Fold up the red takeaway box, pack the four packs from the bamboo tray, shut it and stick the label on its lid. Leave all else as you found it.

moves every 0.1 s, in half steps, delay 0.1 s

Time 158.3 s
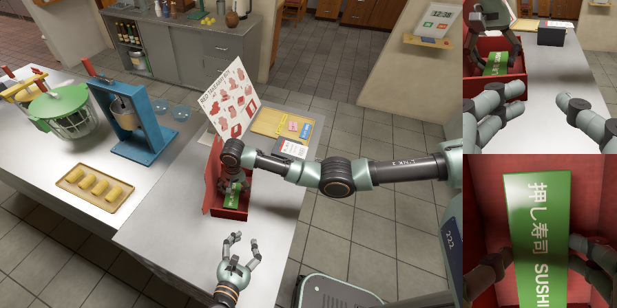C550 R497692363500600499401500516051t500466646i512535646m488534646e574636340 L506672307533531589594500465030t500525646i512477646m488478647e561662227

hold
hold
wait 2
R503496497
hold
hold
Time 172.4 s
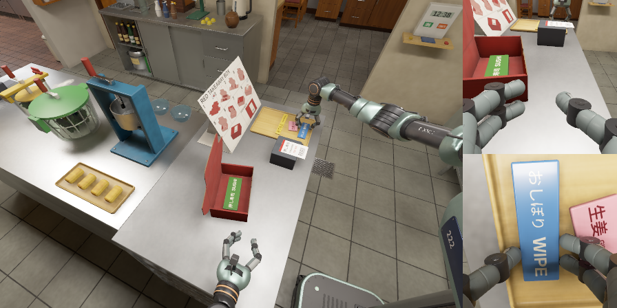C550 R592696461500600500410500543038t500473645i512528647m488528647e635630394 L506672307533531589594500465030t500525646i512477646m488478647e561662227

R502496496t500498501
hold
R499498497t500498500
R496498500m500500501
R494500500
R496502498t500501500
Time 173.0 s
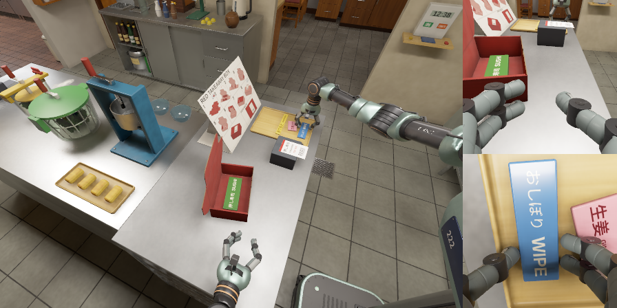C550 R591696461500600500410500543041t500471645i512528647m488528646e634630394 L506672307533531589594500465030t500525646i512477646m488478647e561662227

Rt500501500
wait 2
Ri500499500m500499500
Rt500504499i500497499m500497499
Rt500506499i500495499m500495499
hold
Rm500495499
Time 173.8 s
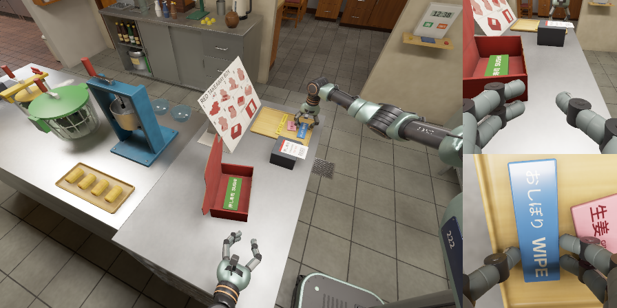C550 R590696462499600500409499543038t500472645i512527646m488527646e633630394 L506672307533531589594500465030t500525646i512477646m488478647e561662227

Rt500505499i500496499
Rm500495499
hold
R502496496
R502492496
R503482497
R503470497
R503446497t500504500i500496500m500496500
